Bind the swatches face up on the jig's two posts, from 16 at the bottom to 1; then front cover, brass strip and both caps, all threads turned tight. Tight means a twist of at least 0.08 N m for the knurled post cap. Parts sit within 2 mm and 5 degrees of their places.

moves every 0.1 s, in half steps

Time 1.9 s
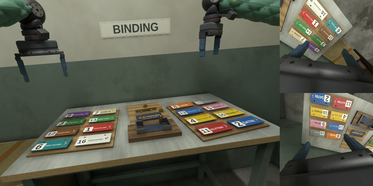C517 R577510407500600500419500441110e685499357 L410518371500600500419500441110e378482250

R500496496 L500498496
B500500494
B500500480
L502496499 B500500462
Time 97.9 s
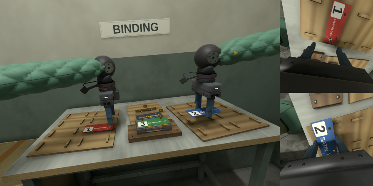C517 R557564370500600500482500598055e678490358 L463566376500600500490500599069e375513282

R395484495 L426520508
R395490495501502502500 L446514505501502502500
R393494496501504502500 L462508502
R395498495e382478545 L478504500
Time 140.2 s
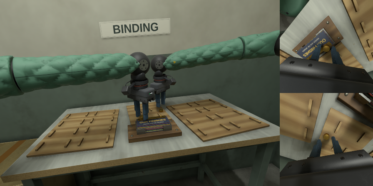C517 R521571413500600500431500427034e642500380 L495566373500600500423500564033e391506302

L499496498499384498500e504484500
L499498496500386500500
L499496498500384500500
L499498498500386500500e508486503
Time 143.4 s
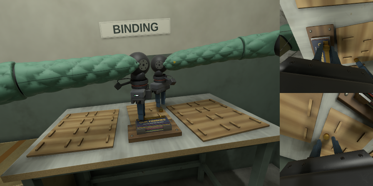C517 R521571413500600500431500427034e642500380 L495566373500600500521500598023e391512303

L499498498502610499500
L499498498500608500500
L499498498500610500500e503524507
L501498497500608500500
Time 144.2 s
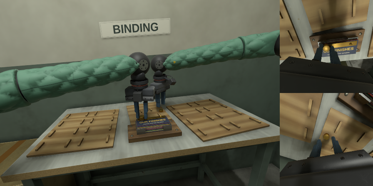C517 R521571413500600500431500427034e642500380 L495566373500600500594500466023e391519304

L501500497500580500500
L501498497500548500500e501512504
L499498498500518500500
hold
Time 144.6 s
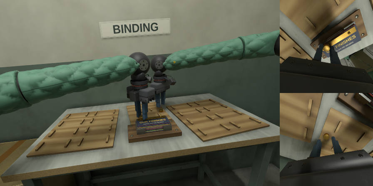C517 R521571413500600500431500427034e642500380 L495566373500600500574500433023e391520304

hold
L499498496502500499510
hold
hold
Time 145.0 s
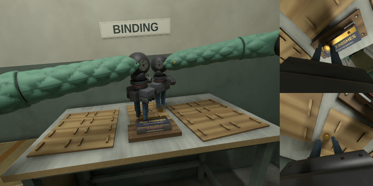C517 R521571413500600500431500427034e642500380 L495566373500600500574500433033e391520303

L501498497
L501498497500496500500
L499496498500472500500
L499496498500442500500e503498503
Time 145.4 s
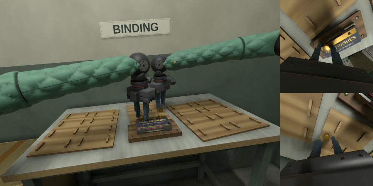C517 R521571413500600500431500427034e642500380 L495566373500600500579500439033e391520304

L499496498500418500500
L499496498500400500500e503496503
L499498496500394500500
L499498496502390499500e503492501
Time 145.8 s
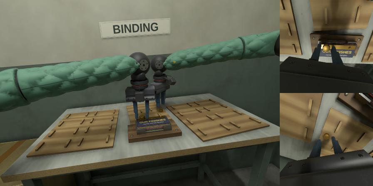C517 R521571413500600500431500427034e642500380 L495566373500600500600500502033e391517303

L499498498502388499500
L499494498500392500500e503488501
L499498498499390498500
L499496498500390500500
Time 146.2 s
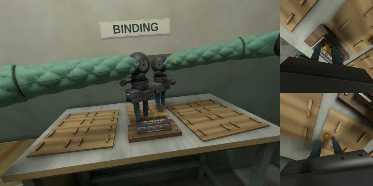C517 R521571413500600500431500427034e642500380 L495566373500600500567500574033e391514303

L499496496500390500500e503490501
L501496497500388500500
L499498498500384500500e503488501
L499498498500386500500
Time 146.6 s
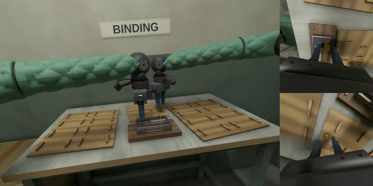C517 R521571413500600500431500427034e642500380 L496566373500600500492500600033e391510302

L499496498500384500500e503490501
L499498496500384500500
L499496496500386500500e502488499
L499496498502384499500
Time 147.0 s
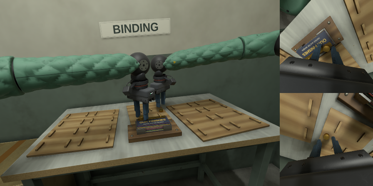C517 R521571413500600500431500427034e642500380 L495566373500600500420500560033e391507302

L499496498502386499500e504486500
L499498498500386500500
L499498498500386500500e508484503
L499498498500386500500
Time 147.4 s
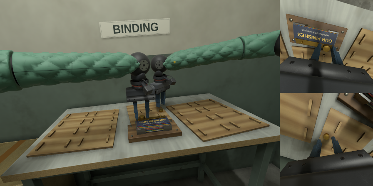C517 R521571413500600500431500427034e642500380 L495566373500600500402500479033e392502301

L499496496500386500500e507482501
L499498496500386500500
L499496498502394499500
L501496497502410499500e508488503
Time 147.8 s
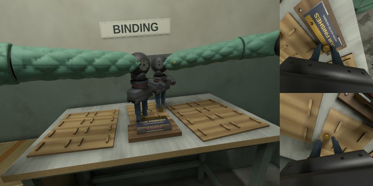C517 R521571413500600500431500427034e642500380 L495566373499600500441500419033e393497300

L499496496500438500484
L499496498500472500500
hold
hold
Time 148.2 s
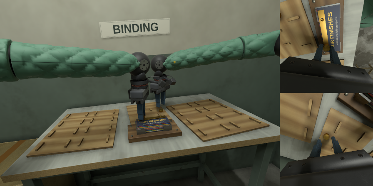C517 R521571413500600500431500427034e642500380 L495566373500600500474500403023e394495300

hold
hold
L499498496502516499494
L499498496500546500500
L499498498500576500500e499526509
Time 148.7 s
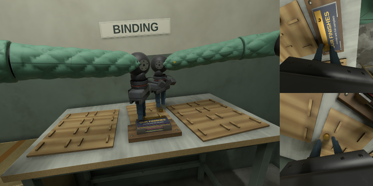C517 R521571413500600500431500427034e642500380 L495566373500600501466500406022e393496300

L501498497500598500500
L501498497500610500500e497532510
L499498496500616500500
L499498496500614500500e497534508
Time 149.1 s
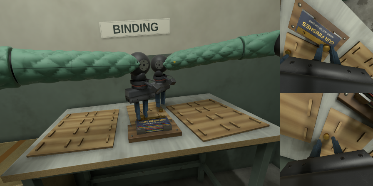C517 R521571413500600500431500427034e642499380 L495566373500600501407500463023e392501301

L499498496500612500500
L501498497498616501500e499530509
L501498497498616501500
L501498497500614500500e501526508
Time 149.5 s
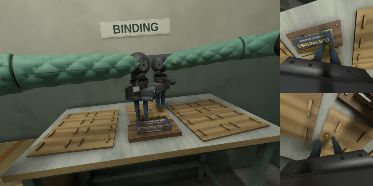C517 R521571413500600500431500427034e642500380 L495566373500600500406500534023e392506302

L499498498500614500500
L499498498500614500500e501526508
L499498498500616500500
L499498496500616500500e500526506
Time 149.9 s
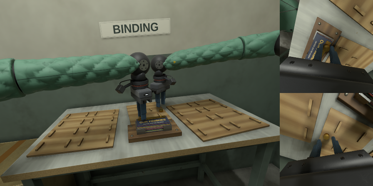C517 R521571413500600500431500427034e642500380 L495566373500600500463500593023e391510302

L499498496500614500500
L499498498500612500500e500526506
L499498498500610500500
L499498498500612500500e503524507
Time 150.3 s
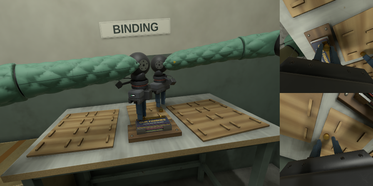C517 R521571413500600500431500427034e642500380 L495566373500600500553500585023e391514303

L501498497500610500500
L501498497500610500500e502518506
L499500496500608500500
L499500496500608500500
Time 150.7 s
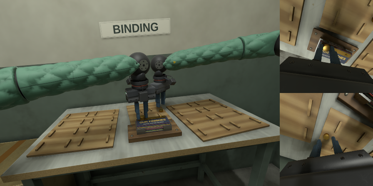C517 R521571413500600500431500427034e642500380 L495566373500600500598500521023e391516303

L499500496500610500500e502522506
L499500498500606500500
L499500498500592500500
L499500498500574500500e501514504
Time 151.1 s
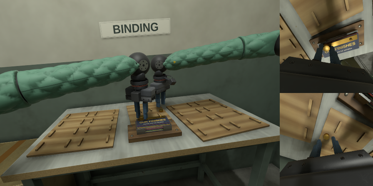C517 R521571413500600500431500427034e642500380 L495566373500600500585500448023e391520304

L499500498500542500500
L499500498500516500500
hold
hold
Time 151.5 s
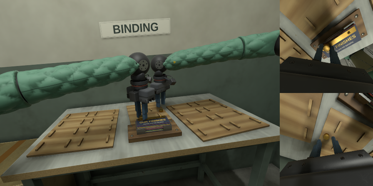C517 R521571413500600500431500427034e642500380 L495566373500600500573500432023e391520304

L499500496500498500511
hold
hold
L499498498
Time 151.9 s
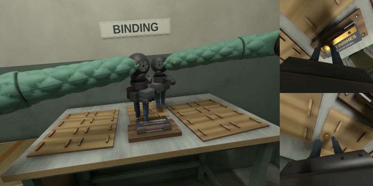C517 R521571413500600500431500427034e642500380 L495567373500600500574500433034e391520303

L499494498500492500500
L501494497500464500500
L501496497500434500500
L499498498500412500500e503498503
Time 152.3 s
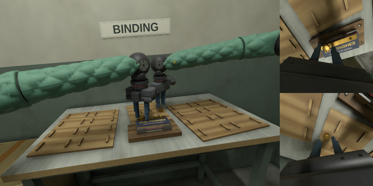C517 R521571413500600500431500427034e642499380 L496566373500600500592500460034e391519304

L497498499500396500500
L499496496502392499500e499492498
L499496496502390499500
L499496498500390500500e506492504
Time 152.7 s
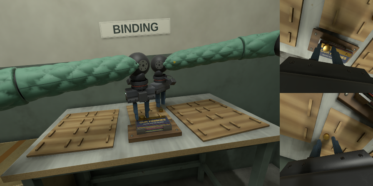C517 R521571413500600500431500427034e642500380 L495566373500600500593500537034e390516303

L499498498500390500500
L501496497500390500500e506490504
L499496496500390500500
L499496498500390500500e506490504
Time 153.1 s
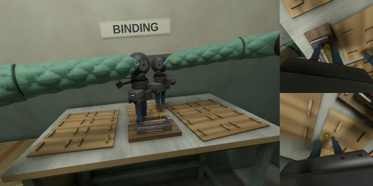C517 R521571413500600500431500427034e642500380 L495566373500600500537500593034e391513303

L499498498500390500500
L499498498500392500500e503488501
L499498496500388500500
L499496496502386499500
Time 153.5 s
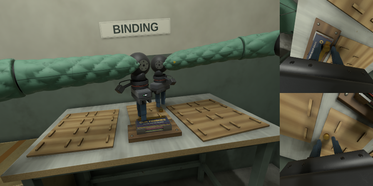C517 R521571413500600500431500427034e642500380 L495566373500600500458500591034e391509302

L499496498500386500500e503490501
L499496498500384500500
L501496497500386500500e505486502
L499498498502384499500
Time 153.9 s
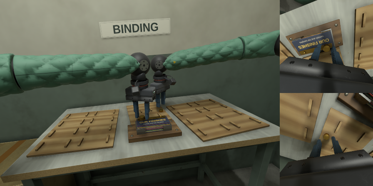C517 R521571413500600500431500427034e642500380 L496566373500600500408500538034e392505302

L499496498502386499500e504486500
L499498496499386498500
L499498496499386498500e504486500
L499498498500386500500
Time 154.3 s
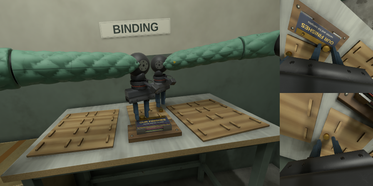C517 R521571413500600500431500427034e642500380 L495566373500600500415500448034e392501301

L499496498500386500500e507482501
L499496498500384500500
L499496498500392500500
L499498498500408500500e508486503
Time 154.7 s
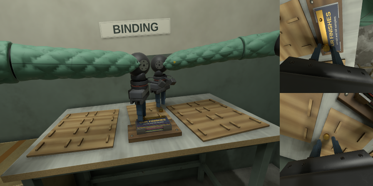C517 R521571413500600500431500427034e642500380 L495566373500600499479499402034e393496300

L499496498502434499480
L499496496502470499500
hold
L499498498500500500500
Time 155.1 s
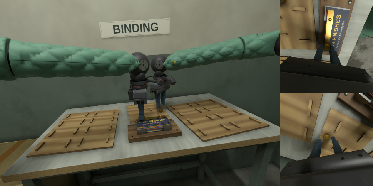C517 R521571413500600500431500427034e642500380 L495566373500600500500500400022e394493300

L501498497500516500500
L501498497500544500500
L499498498500574500500e499526509
L499498498500598500500
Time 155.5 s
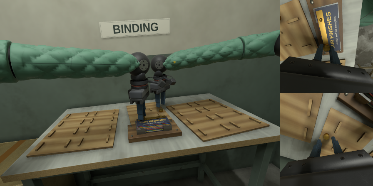C517 R521571413500600500431500427034e642500380 L495566373500600500470500405022e393495300

L499498498500608500500e497534510
L499498496500612500500
L499498496500612500500e497532508
L499498496500614500500
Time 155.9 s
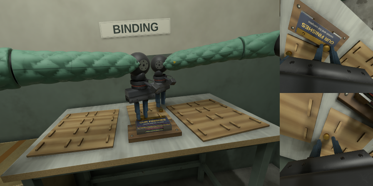C517 R521571413500600500431500427034e642500380 L495566373500600500406500465022e392501301

L499500498500610500500e499528509
L499500498500612500500
L499500498500614500500
L499500498500610500500e499530507
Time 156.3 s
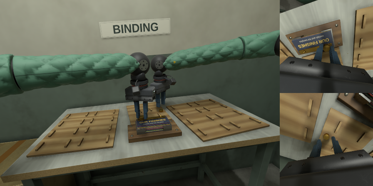C517 R521571413500600500431500427034e642500380 L495566373500600500407500536022e392506302

L499500498500612500500
L499500498500614500500e501526508
L499500498500614500500
L499500498502612499500e500526506
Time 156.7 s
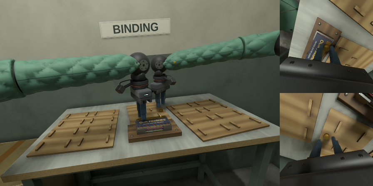C517 R521571413500600500431500427034e642500380 L495566373500600500473500596022e391510302

L499500498502612499500
L499500498500612500500e500526506
L499500498500614500500
L499500498500612500500e500522504
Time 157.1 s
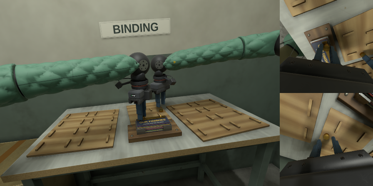C517 R521571413500600500431500427034e642500380 L495566373500600500552500586022e391513303

L499500498500612500500
L499500498500612500500e500522504
L499500498500612500500
L501500497500614500500e500522504
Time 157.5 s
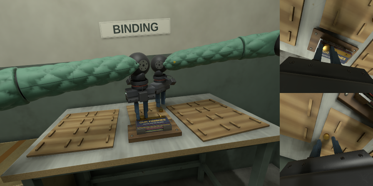C517 R521571413500600500431500427034e642500380 L495566373500600500598500520024e391517303

L500500496500604500500
L499498498502588499500
L499498498502570499500e504514505
L499498498500550500500
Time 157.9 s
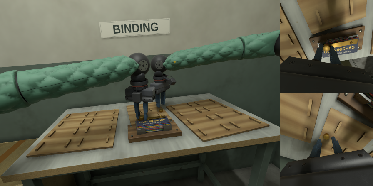C517 R521571413500600500431500427034e642500380 L495566373500600500593500462023e391519303

L500498496500532500500
L501498497500514500500
hold
hold
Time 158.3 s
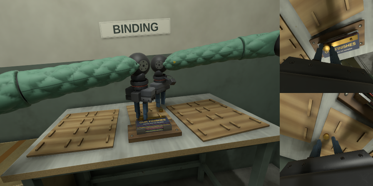C517 R521571413500600500431500427034e642500380 L495566373500600500589500454023e391519304

R501506497
R500516496
R499520496
R499520498
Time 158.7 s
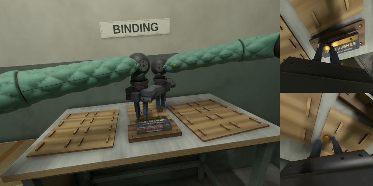C517 R521575413500600500431500427034e642501381 L495566373500600500589500454023e391519304

R499520498
R499520496
R499514496
R499506498
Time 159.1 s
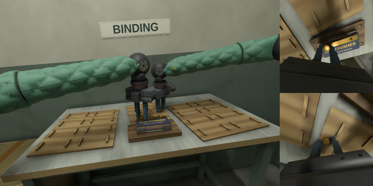C517 R521579413500600500431500427034e642504381 L495566373500600500589500454023e391519304

hold
R499498498500500500483 L499498498500500500513
Re489502504
hold
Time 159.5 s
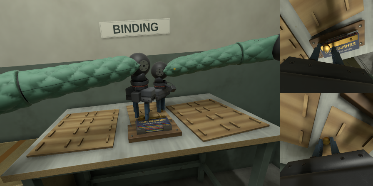C517 R521579413500600500431500427023e642503381 L495566373500600500589500454036e391519304

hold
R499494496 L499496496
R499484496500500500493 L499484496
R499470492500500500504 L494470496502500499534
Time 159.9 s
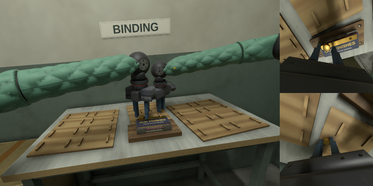C517 R521578413500600500431500427023e642503381 L495565373500600500589500454036e391519304

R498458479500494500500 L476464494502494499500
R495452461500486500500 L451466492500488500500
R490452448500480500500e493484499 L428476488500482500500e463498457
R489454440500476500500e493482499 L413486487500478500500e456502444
